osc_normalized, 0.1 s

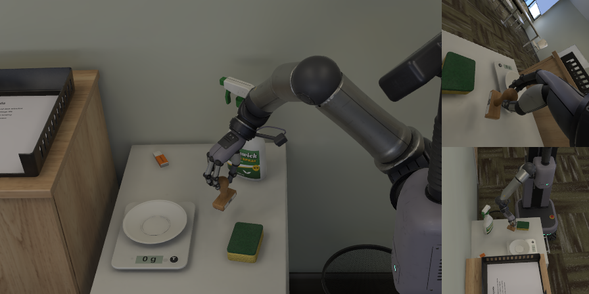R 471 -288 119, 14 7 -99, 77 62 15, 24, tips 13 20 104, 20 57 106, 5 57 105, -8 34 50. Camera 310 984 1158, 10 -80 -59, -99 -7 -7

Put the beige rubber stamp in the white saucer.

[0.136, 0.026, 0.013, -0.015, 0.011, -0.006, 0.77, 0.000, 0.007, -0.006, 0.000, -0.006, -0.006, 0.000, -0.006, -0.006, 0.000, 0.000, 0.000]
